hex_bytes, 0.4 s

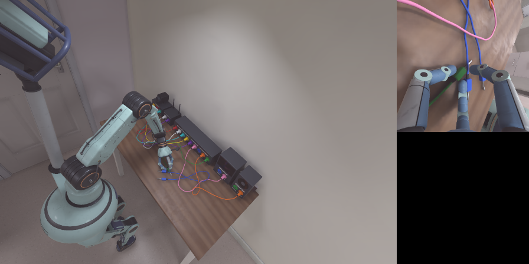R -6 1064 643, 35 73 -59, -57 -33 -75, 29, tips 0 -22 146, 19 11 147, -20 11 147. Base. Camera 1889, 13 72 68, 98 -18 0

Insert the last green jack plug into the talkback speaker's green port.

7D77FB83C800800800D6C80083D80D7C57DA80183C7D5808800800800
